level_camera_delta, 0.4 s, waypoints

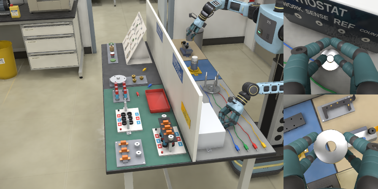R 337 776 2031, -50 86 11, 21 -1 98, 42, tips 19 -29 131, 19 29 131, -19 31 130, -19 -31 130. L 399 943 1205, -63 70 -35, -48 0 88, 0, tips 19 6 130, 19 -7 130, -19 -15 131, -19 13 131. Base. Camera 980, -1 53 84, 100 2 0

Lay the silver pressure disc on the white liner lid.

R500498500500500500486t500512498i501478493m501473492r501527491 L500460500500501500500t500498499i500503499m500508497r500494498 B500500500
